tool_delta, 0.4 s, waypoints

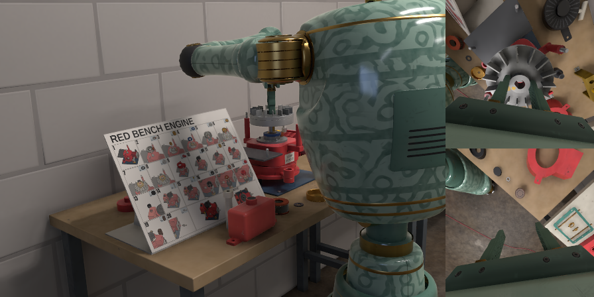R 634 153 1707, 0 100 0, -19 0 98, 64. L 142 266 1573, 0 100 0, 2 0 100, 40. Base. Camera 1263, -1 24 97, 100 5 0

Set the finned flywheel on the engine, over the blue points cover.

R500499500 L500499509500500500461
